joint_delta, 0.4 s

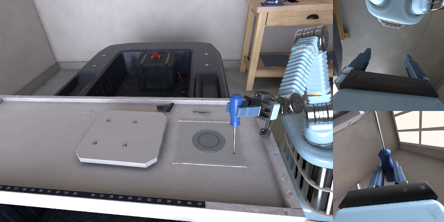R joints 14 -8 -20 116 20 -54 -26, 421 -651 937, 50 -82 26, 81 55 19, 28. L joints -69 22 -18 59 -6 115 49, 311 -32 962, 0 0 -100, 0 100 0, 94. Torso joints 240. Camera 925 -758 1298, -80 -14 -59, -13 99 -7

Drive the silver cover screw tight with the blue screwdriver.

R500500502502510494493472
